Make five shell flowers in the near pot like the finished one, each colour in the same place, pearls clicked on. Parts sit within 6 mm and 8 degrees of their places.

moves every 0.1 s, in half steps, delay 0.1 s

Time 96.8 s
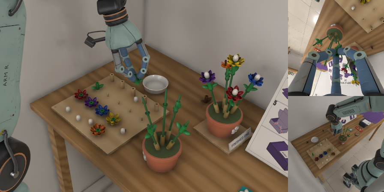C540 R497650453529593477561500579007t500490646i512506646m490506646e444552396

hold
R505518496503498499500
R510534489504498497500
R511536488504498497500
R509532491504498497500
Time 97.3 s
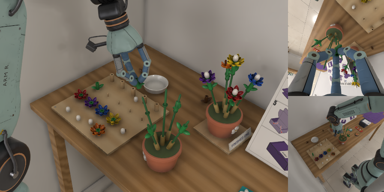C540 R498654452530593479560498580007t500490646i512506646m490506646e445553396

R508526493
R505522494
R507526495
R511534492
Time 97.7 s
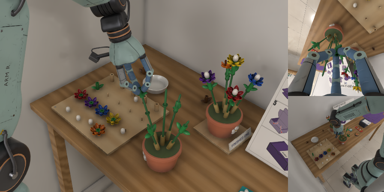C540 R500659450531593480560497580007t500490646i512506646m490506646e446553397

R512540490
R512542490
R511532492
R507522495
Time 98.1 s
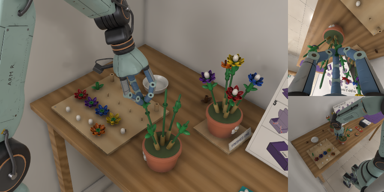C540 R502668448531593480560497580007t500490646i512506646m490506646e448555401

R504510497
hold
hold
Rt500506497i491495496m509495496
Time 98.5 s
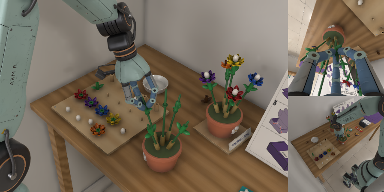C540 R503671448531593481560497580007t500490646i512506646m490506646e449555402

Rt500502499i497498499m503498499
Rt500499500i501500500m499501500
Rt500497500i503501500m497502500
Rt500495499i504502499m496503499
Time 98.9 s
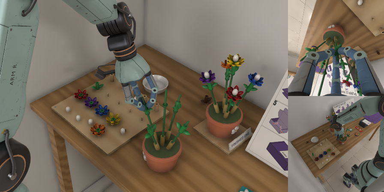C540 R503671448531593481560497580011t500488646i514507646m488507647e449555402

Rt500490500i507505500m493504500
Rt500492500i504503500m495503500
Ri502501501
hold
